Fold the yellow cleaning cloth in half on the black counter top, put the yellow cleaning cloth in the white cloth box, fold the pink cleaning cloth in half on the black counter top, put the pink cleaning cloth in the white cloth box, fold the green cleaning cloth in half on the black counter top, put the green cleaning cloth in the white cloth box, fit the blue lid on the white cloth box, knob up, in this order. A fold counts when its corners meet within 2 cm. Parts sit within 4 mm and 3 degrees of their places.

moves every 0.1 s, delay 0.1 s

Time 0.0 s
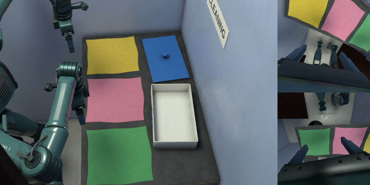C553 R446747413500600500471500596110e436701339 L430730486500600501528501404110e381686541

hold
R500498500 L500498500
R500492500e500492500 L500492500e500492500
R500484500e500484500 L500484500e500484500
R500477500e500478500 L500478500e500478500
R500473500e500476500 L500474500e500477499
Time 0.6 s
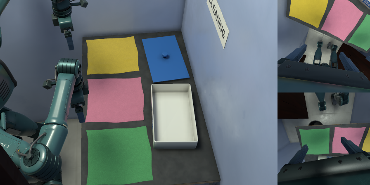C553 R446740413500600500471500596110e436696339 L430724486500600501528501404110e381680541

R500474500e500476500 L500473500e500477499
R500478500e500478500 L500477500e500478500
R500479500e500479500 L500479500e500478500
R500480500e500479500 L500480500e500479500
R500479500e500479500 L500479500e500479500
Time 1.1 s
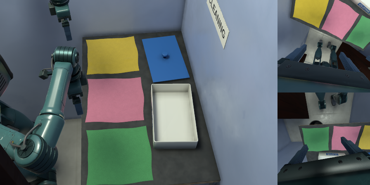C553 R446728413500600500471500596110e436684339 L430711486500600501528501404110e381668540

R500479500e500479500 L500479500e500479500
R500479500e500479500 L500479500e500479500
R500482500e500480500 L500482500e500480501
R500489500e500484499 L500489500e500484501
R500496500 L500496500
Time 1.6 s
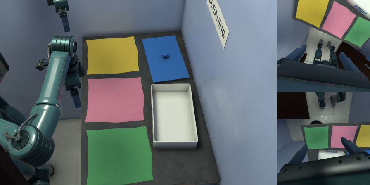C553 R446718413500600500471500596110e436673339 L430702486500600501528501404110e381658541

hold
hold
hold
hold
hold
L504500499500501499500
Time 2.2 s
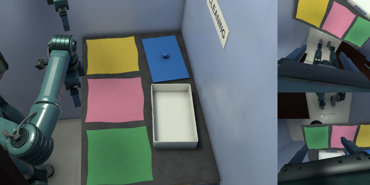C553 R446718413500600500471500596110e436673339 L430702486500600501528501404110e381658541

L512500498501501497500e509505497
L521500496501502494500e515510495
L530501493501503492500e520515493
L538501490501504490500e525520489
L544502489501503489500e529527487
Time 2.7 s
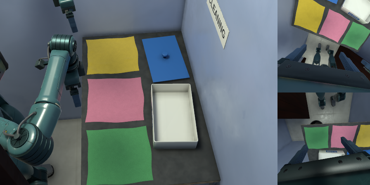C553 R446718413500600500471500596110e436673339 L442702483511599502524500403110e389664537

L548503488500501488500e530533485
L550506489498499488500e529537483
L550510491496497489500e528544481
L548515494496495491500e525548479
L544522499495492494500e522550476
